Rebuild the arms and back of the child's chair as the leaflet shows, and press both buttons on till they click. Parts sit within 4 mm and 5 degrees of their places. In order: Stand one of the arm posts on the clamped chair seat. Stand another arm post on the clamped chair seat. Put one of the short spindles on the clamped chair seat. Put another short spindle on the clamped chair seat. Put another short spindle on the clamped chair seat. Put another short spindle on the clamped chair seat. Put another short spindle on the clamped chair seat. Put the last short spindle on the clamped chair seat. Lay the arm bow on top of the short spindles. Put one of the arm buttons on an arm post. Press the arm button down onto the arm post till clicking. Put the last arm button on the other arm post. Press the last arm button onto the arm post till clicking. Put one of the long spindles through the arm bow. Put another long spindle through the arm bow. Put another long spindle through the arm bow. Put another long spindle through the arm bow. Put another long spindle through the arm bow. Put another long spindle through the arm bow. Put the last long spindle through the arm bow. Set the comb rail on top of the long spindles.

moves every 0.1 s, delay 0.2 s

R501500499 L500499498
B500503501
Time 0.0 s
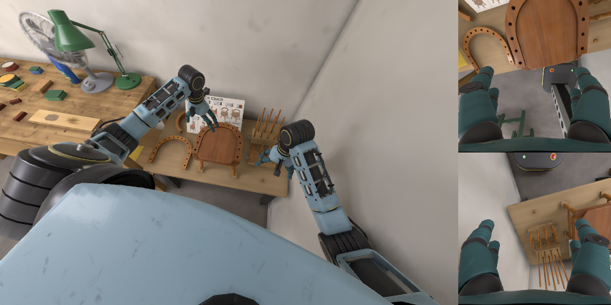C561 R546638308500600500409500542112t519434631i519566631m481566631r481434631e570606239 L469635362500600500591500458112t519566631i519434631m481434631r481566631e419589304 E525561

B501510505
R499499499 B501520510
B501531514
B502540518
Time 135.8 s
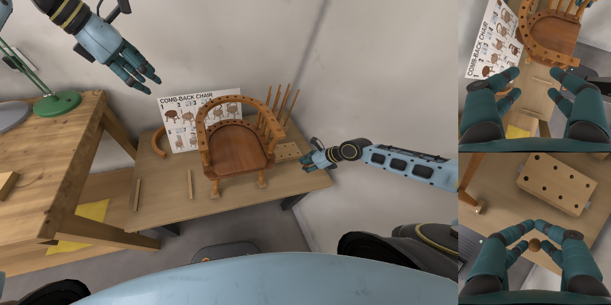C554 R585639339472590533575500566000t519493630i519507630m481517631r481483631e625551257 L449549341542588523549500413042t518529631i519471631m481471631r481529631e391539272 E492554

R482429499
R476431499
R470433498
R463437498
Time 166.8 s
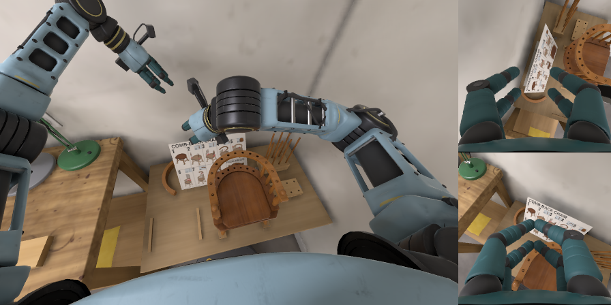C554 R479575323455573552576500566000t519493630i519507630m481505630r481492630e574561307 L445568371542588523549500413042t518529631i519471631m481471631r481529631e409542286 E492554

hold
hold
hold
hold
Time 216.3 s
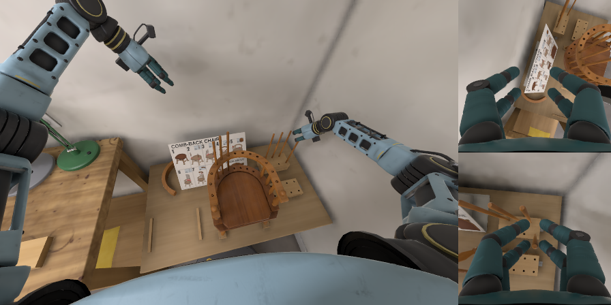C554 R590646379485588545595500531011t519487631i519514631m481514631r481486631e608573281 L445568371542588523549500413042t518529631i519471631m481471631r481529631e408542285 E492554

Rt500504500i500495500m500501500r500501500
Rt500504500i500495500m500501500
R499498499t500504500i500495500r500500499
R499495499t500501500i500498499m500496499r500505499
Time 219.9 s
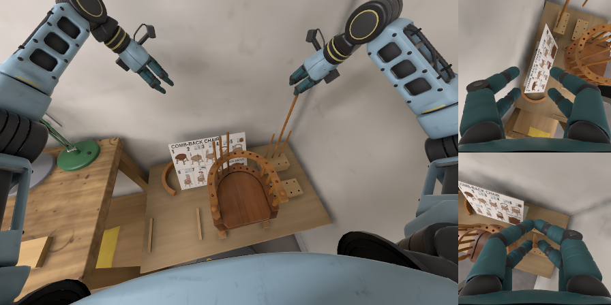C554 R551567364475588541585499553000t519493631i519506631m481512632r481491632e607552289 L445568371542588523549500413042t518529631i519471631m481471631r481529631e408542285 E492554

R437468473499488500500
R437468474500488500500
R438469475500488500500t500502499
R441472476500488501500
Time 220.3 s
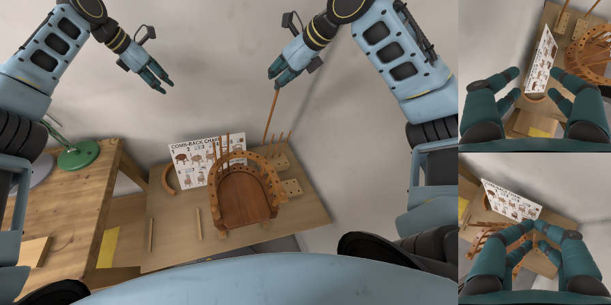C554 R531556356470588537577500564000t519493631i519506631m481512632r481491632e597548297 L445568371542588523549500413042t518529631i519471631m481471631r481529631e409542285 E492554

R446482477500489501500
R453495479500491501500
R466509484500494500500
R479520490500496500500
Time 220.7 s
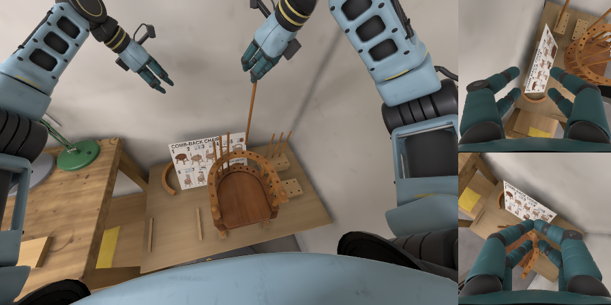C554 R512548349465588533568500573000t519493630i519506631m481512632r481491632e586544304 L445568370542588523549500413042t518529631i519471631m481471631r481529631e409542285 E492554

R491523495
R497519497e505507498
R500512498e505504498
hold
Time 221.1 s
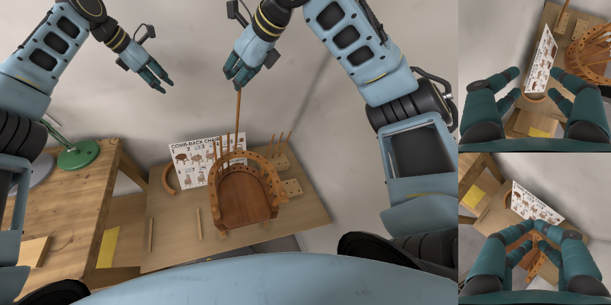C554 R505554346464588531565500576000t519493630i519506631m481512632r481491632e585547305 L445568370542588523549500413042t518529631i519471631m481471631r481529631e409542285 E492554

hold
hold
hold
hold
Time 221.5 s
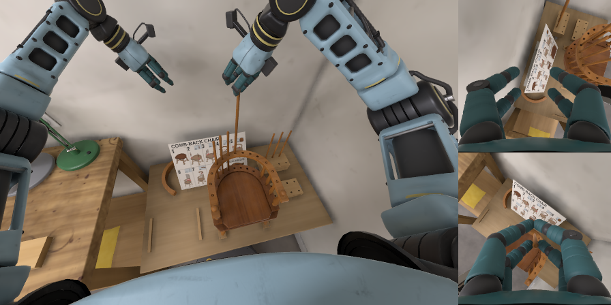C554 R504556346464588531565500576000t519493630i519506631m481512632r481491632e585547304 L445567370542588523549500413042t518529631i519471631m481471631r481529631e409542285 E492554

R501500499
R502500499
hold
hold
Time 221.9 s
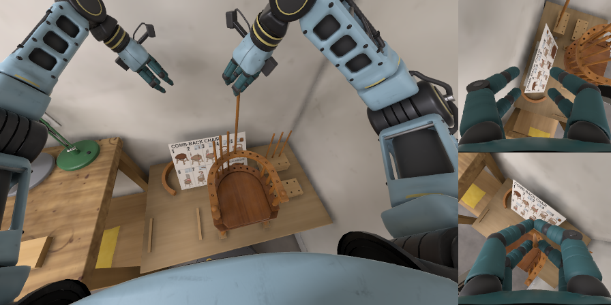C554 R504556346464588531565500576000t519493630i519506631m481512632r481491632e585547304 L445567370542588523549500413042t518529631i519471631m481471631r481529631e409542285 E492554

hold
R500503498
R500506498
R500509498
R500508499
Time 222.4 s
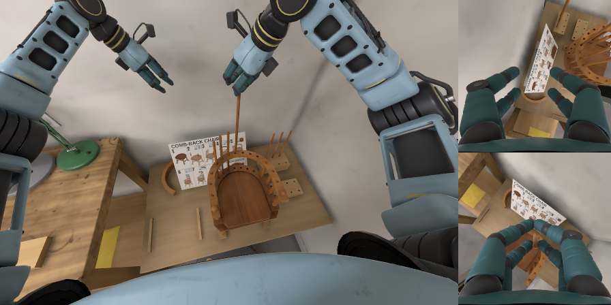C554 R505556346464588531565500576000t519493630i519506631m481512632r481491632e586547304 L445567370542588523549500413042t518529631i519471631m481471631r481529631e409542285 E492554

R500506499
hold
hold
hold
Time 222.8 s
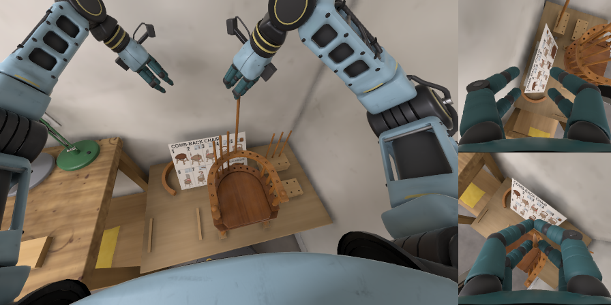C554 R505559346464588531565500576000t519493630i519506631m481512632r481491632e586548304 L445567370542588523549500413042t518529631i519471631m481471631r481529631e409542285 E492554

hold
R500508498
R500517498
R500531497
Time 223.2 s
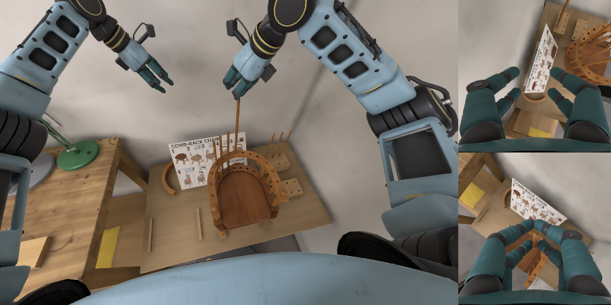C554 R505560346464588531565500576000t519493630i519506631m481512632r481491632e586549304 L445567370542588523549500413042t518529631i519471631m481471631r481529631e409542285 E492554

R501542497
R501551497
R501554497
R501552497
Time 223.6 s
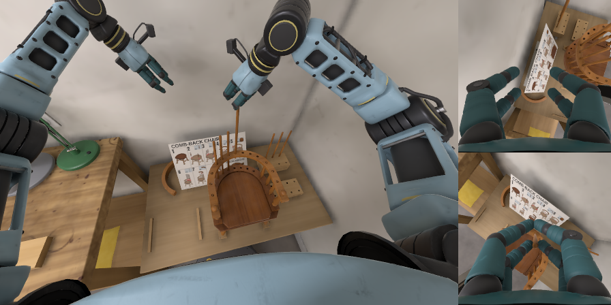C554 R505572345464588531565500576000t519493630i519506631m481512632r481491632e589555302 L445567370542588523549500413042t518529631i519471631m481471631r481529631e409542285 E492554

R501546497
R500539497
R500532497
R500526498e505508495
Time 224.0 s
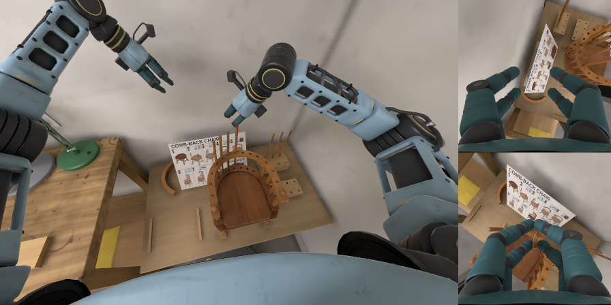C554 R505588345464588531565500576000t519493630i519506631m481512632r481491632e592562299 L445567370542588523549500413042t518529631i519471631m481471631r481529631e409542285 E492554

R500521499
R500514499
hold
hold
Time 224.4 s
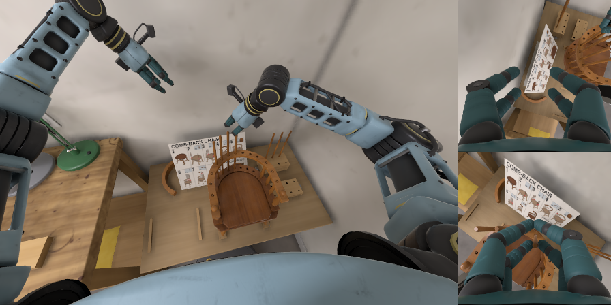C554 R505596345464588531565500576000t519493630i519506631m481512632r481491632e593565298 L445568371542588523549500413042t518529631i519471631m481471631r481529631e409542285 E492554

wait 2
Rt500501500i500498499m500494498r500505498
Rt500496500i500504500m500499499r500500499
Rt500490500i500511500m500504499r500494499
Rt500489500i500512500m500506499r500492499
Rm500506499r500492499
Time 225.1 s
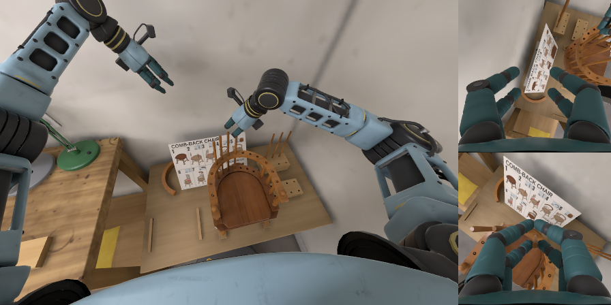C554 R505597345464588531565500576000t519491631i519507631m481512632r481489632e593565298 L445568371542588523549500413042t518529631i519471631m481471631r481529631e409542285 E492554

Rm500504500r500495500
Rt500500501r500498500
Rt500501500
hold
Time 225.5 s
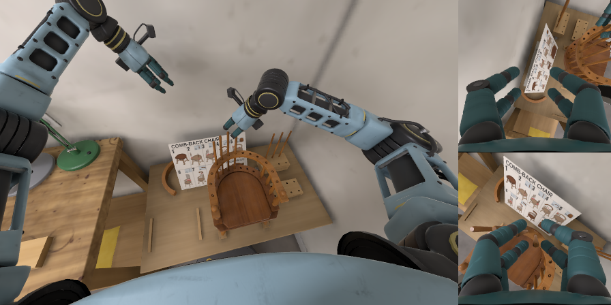C554 R505597345464588531565500576021t519481631i519518631m481518631r481482631e593565298 L445568371542588523549500413042t518529631i519471631m481471631r481529631e409542285 E492554

hold
R501494499
R501485499
R506478503500502501500
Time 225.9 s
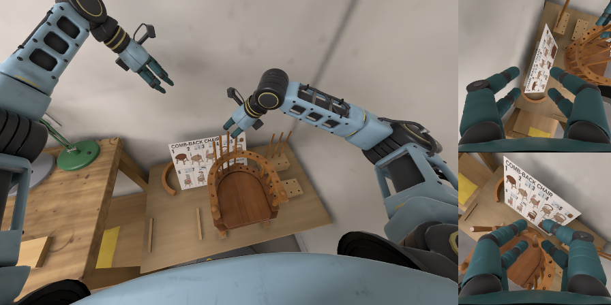C554 R505597345464588531565500576020t519482631i519518631m481518631r481482631e593565298 L445568371542588523549500413042t518529631i519471631m481471631r481529631e409542285 E492554

R515477510500505500500
R527489519500508500500
R536507527500511500500
R543523531500514500500
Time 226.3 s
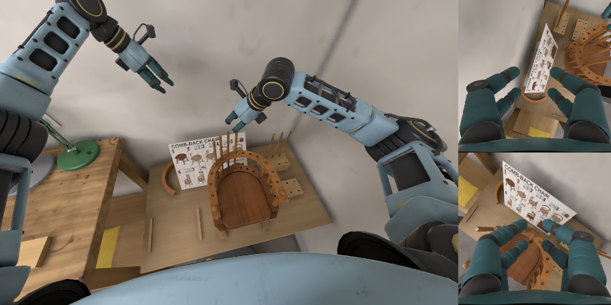C554 R509590348465588532568500573020t519482631i519518631m481518631r481482631e595562298 L445568371542588523549500413042t518529631i519471631m481471631r481529631e409542285 E492554

R546532534501515500500
R547535534501515500500
R547536535501515500500
R547536534500515500500e508506491
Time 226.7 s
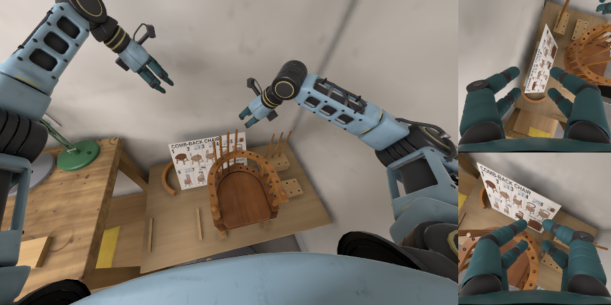C554 R523599359470588537579501562020t519482631i519518631m481518631r481482631e600565293 L445568371542588523549500413042t518529631i519471631m481471631r481529631e409542285 E492554

R548536535500516499500e505505494
R547536535501516499500e502505496
R547536535501516499500
R546537534501515500500
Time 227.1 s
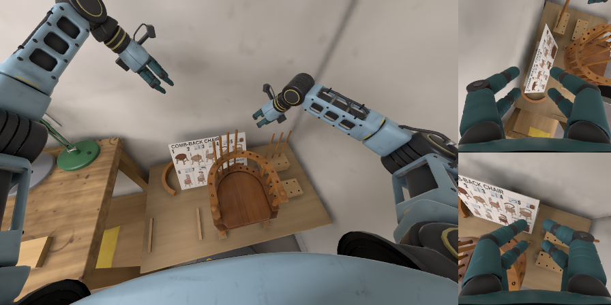C554 R538611371477588542588501547020t519482631i519518631m481518631r481482631e602567290 L445568371542588523549500413042t518529631i519471631m481471631r481529631e409542285 E492554

R544540532501514500500
R539544528501513500500
R530549521501510499500
R520547513501507499500
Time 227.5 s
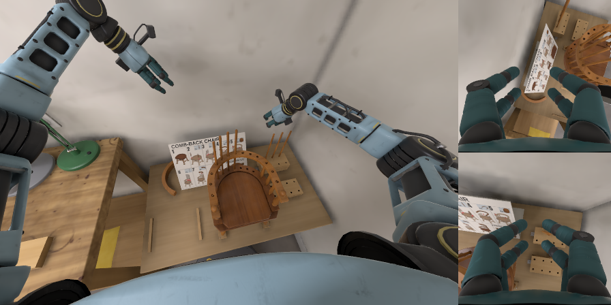C554 R553624382483588545595501533020t519482631i519518631m481518631r481482631e600570291 L445568370542588523549500413042t518529631i519471631m481471631r481529631e408542285 E492554

R510540506
R503527502
hold
R499505499
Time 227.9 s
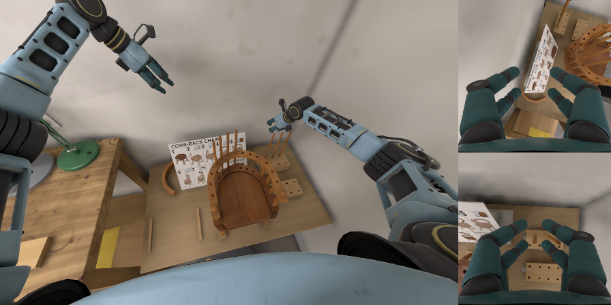C554 R559638386487588546596501527020t519482631i519518631m481518631r481482631e597575291 L445568370542588523549500413042t518529631i519471631m481471631r481529631e408542285 E492554

hold
hold
hold
hold
hold
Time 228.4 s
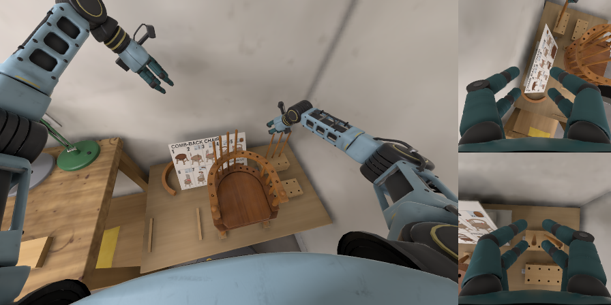C554 R558639386487588546596500527020t519482631i519518631m481518631r481482631e596576291 L445568370542588523549500413042t518529631i519471631m481471631r481529631e408542285 E492554

R499499498
hold
R499499498
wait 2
R499505499
R499511499500501500500
R499516499
R499516499
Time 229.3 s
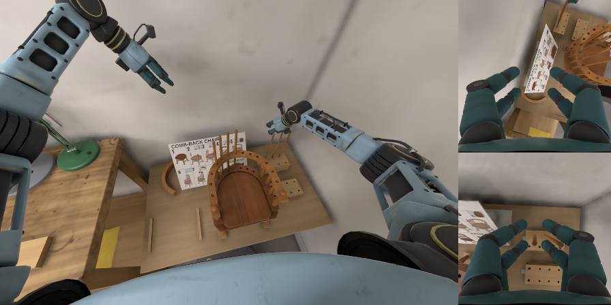C554 R558641386487588546596500527020t519482631i519518631m481518631r481482631e595576291 L445568370542588523549500413042t518529631i519471631m481471631r481529631e408542285 E492554

R499512498
hold
hold
Rt500504500i500496500m500495500r500504500
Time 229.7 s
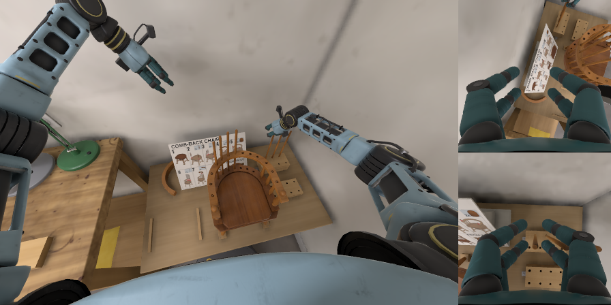C554 R558645386487588546597500526020t519482631i519518631m481518631r481482631e594578291 L445568370542588523549500413042t518529631i519471631m481471631r481529631e409542285 E492554

hold
Rt500504500m500495500r500504500
R500499499t500504500i500496500m500495500r500504500
Rt500504500i500496500m500495500r500504500
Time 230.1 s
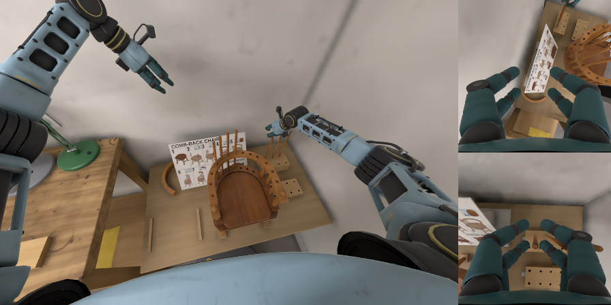C554 R558646386487588546597500526013t519486631i519515631m481514631r481485631e594578291 L445568370542588523549500413042t518529631i519471631m481471631r481529631e408542285 E492554

Rt500504500i500496500m500495500r500504500
Rt500504500i500496500m500495500r500504500
Rt500504500i500496500m500500499r500499500
Rt500504500i500496500m500501499
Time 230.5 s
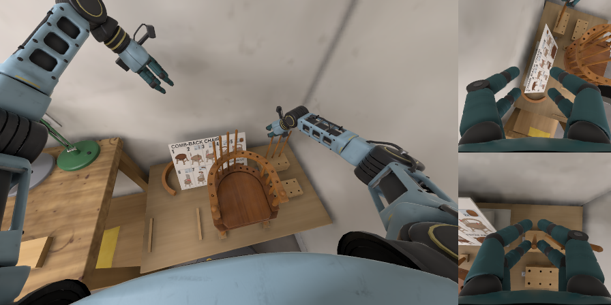C554 R558646386487588546597500526004t519491631i519511631m481511632r481488631e594578291 L445568370542588523549500413042t518529631i519471631m481471631r481529631e408542285 E492554

Rt500504500i500496500
R500498499i500496501
R500495499t500501499i500499499m500498499r500503499
R500490499t500503498i500495498m500494498r500507498
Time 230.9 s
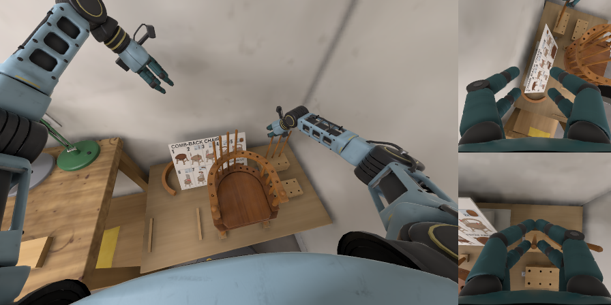C554 R558646386487588546597500526000t519494631i519508631m481512631r481486631e594578291 L445568370542588523549500413042t518529631i519471631m481471631r481529631e409542285 E492554

R500485499i500495497e503492503
R500479498
R499470498t500503499
R500463499
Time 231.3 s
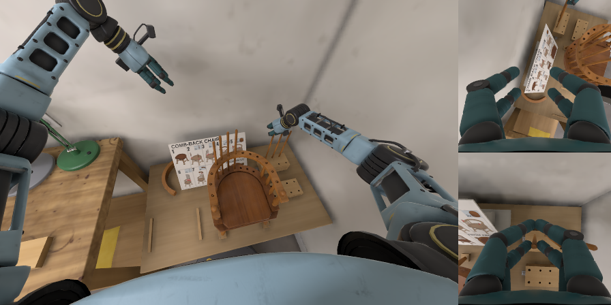C554 R558641386487588547597500526000t519494630i519507631m481511630r481488631e595576292 L445568370542588523549500413042t518529631i519471631m481471631r481529631e409542285 E492554

R500463499
R500469499
R499481498
R499490499
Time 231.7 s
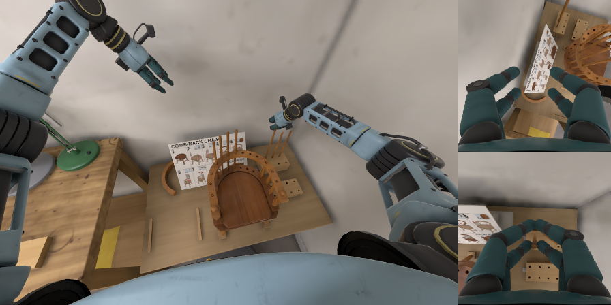C554 R558630386487588547597500526000t519495631i519507631m481511631r481488631e598572291 L445568370542588523549500413042t518529631i519471631m481471631r481529631e409542285 E492554

hold
hold
Ri500496498
Rt500502499
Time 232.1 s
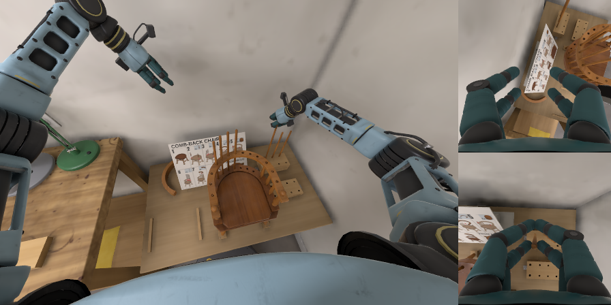C554 R558628386487588546597500526000t519495631i519507631m481511630r481488631e599571291 L445568370542588523549500413042t518529631i519471631m481471631r481529631e409542285 E492554

hold
hold
R500493498
R500482498
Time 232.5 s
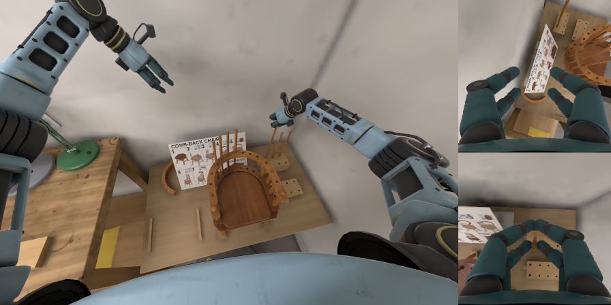C554 R558628386487588547597500526000t519494631i519507630m481511631r481488631e598571291 L445568370542588523549500413042t518529631i519471631m481471631r481529631e409542285 E492554

R499467498
R498454497
R495443495500499500500i500497498
R492436493499498500500e503477505
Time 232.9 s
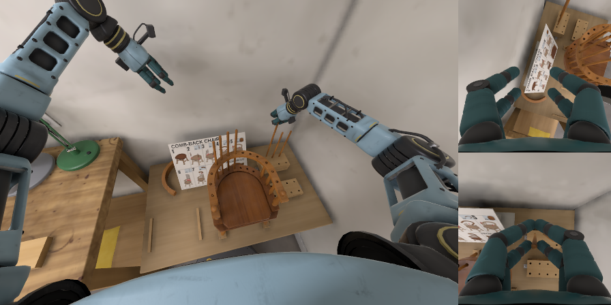C554 R558620386487588547597500526000t519494631i519507630m481511630r481488631e600569291 L445568370542588523549500413042t518529631i519471631m481471631r481529631e408542285 E492554

R489433489499497500500
R485432486500496500500
R480435482500496499500
R475437478500495500500i500496499
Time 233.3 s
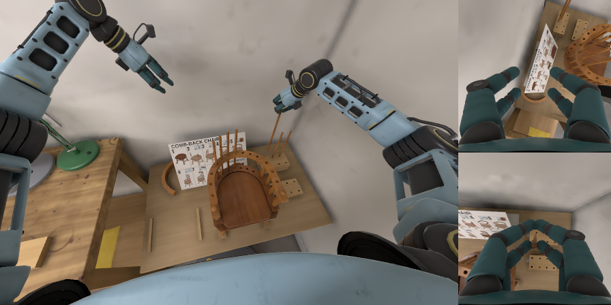C554 R555599383486588546596500528000t519495630i519508630m481511630r481488631e602561292 L445568370542588523549500413042t518529631i519471631m481471631r481529631e409542285 E492554

R471441474499494500500
R467444471499493500500
R463449467499492500500
R459453465499491500500
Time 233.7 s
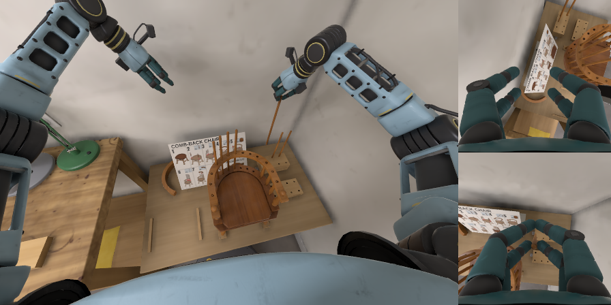C554 R546579376483588545594500534000t519495630i519508630m481511630r481488631e601556294 L445568370542588523549500413042t518529631i519471631m481471631r481529631e409542285 E492554

R457458462499490500500e487484511
R455460461500490500500
R455463461500490500500
R456465461500490500500
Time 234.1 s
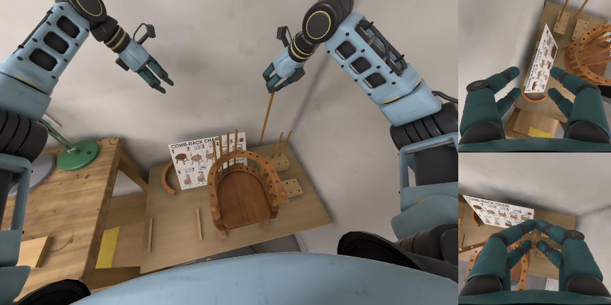C554 R533565364479588543590500543000t519495630i519508631m481511630r481488631e597551297 L445568370542588523549500413042t518529631i519471631m481471631r481529631e409542285 E492554

R459468464499491500500
R464472468499492500500
R470482473499493500500
R477495479500494500500
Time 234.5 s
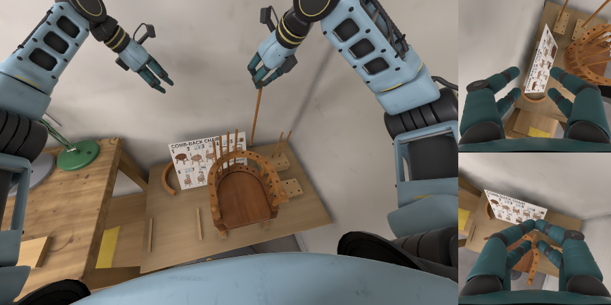C554 R519554353475588541585500552000t519495630i519508631m481511630r481488631e591546301 L445568371542588523549500413042t518529631i519471631m481471631r481529631e409542285 E492554

R484506485
R491512491
R497510495
R500506498
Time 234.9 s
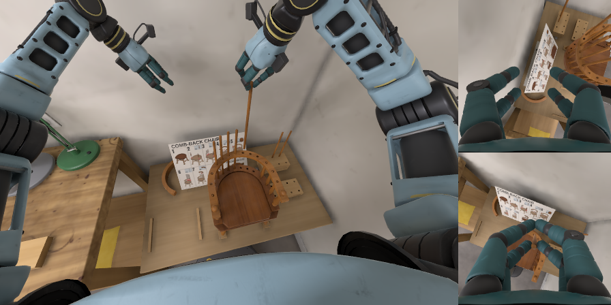C554 R513554348473588540583499557000t519495630i519508631m481511630r481488631e588546303 L445568371542588523549500413042t518529631i519471631m481471631r481529631e409542285 E492554

hold
Ri500497498
R500500498
hold
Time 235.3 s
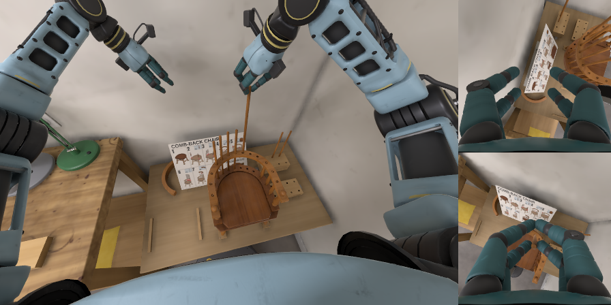C554 R513556347473588540582500557000t519495630i519508630m481511630r481488631e589547303 L445568370542588523549500413042t518529631i519471631m481471631r481529631e409542285 E492554

R500500498i500497499
R500503497
R500506496
R501509496
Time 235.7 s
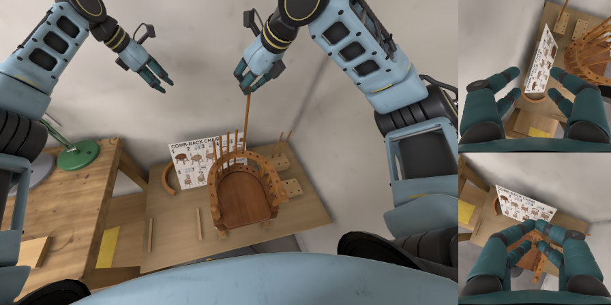C554 R513556347473588540582500557000t519495630i519508630m481511630r481488631e589548303 L445568370542588523549500413042t518529631i519471631m481471631r481529631e409542285 E492554

R501509497
hold
R500503498
hold
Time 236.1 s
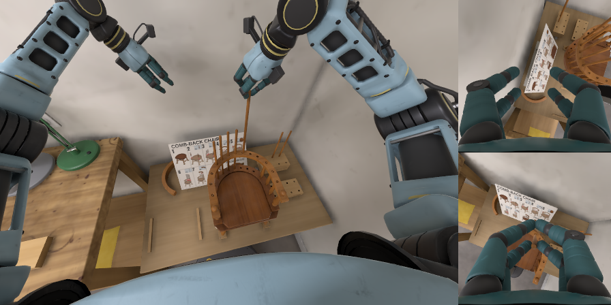C554 R513559347473588540582500557000t519495630i519508630m481511630r481488631e590549302 L445568370542588523549500413042t518529631i519471631m481471631r481529631e409542285 E492554

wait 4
Ri500496498
R501500499
hold
Ri500496499
hold
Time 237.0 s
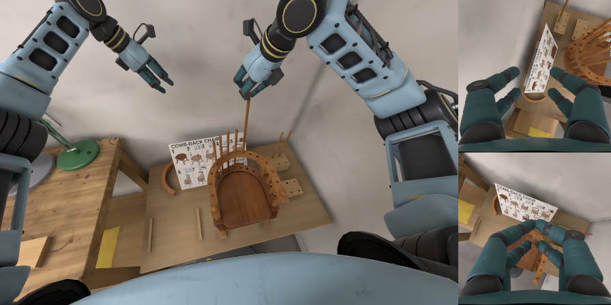C554 R513560346473588540582500557000t519495630i519508630m481511630r481488631e590549302 L445568371542588523549500413042t518529631i519471631m481471631r481529631e409542285 E492554

hold
R500507498
R500517498e505506497
R501531498e508512495
R501542499e510517493
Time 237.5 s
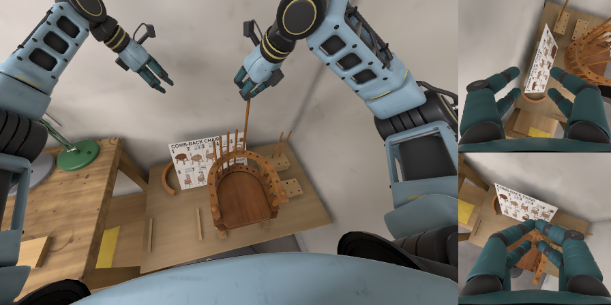C554 R513562346473588540582500557000t519495630i519508631m481511630r481488631e591550302 L445568371542588523549500413042t518529631i519471631m481471631r481529631e409542285 E492554

R502551499e512521491
R502554499
R502552498
R502546498
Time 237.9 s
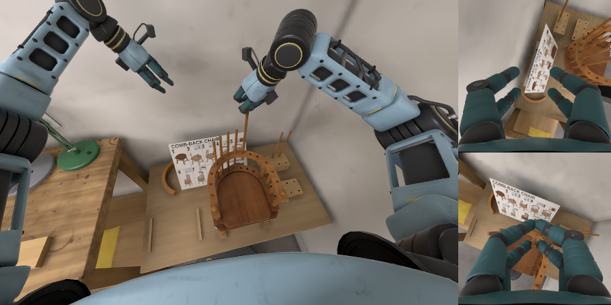C554 R513577347473588540582500557000t519495630i519508631m481511630r481488631e594556299 L445568371542588523549500413042t518529631i519471631m481471631r481529631e409542285 E492554

R501538498
R501531498
R500526498
R500521498
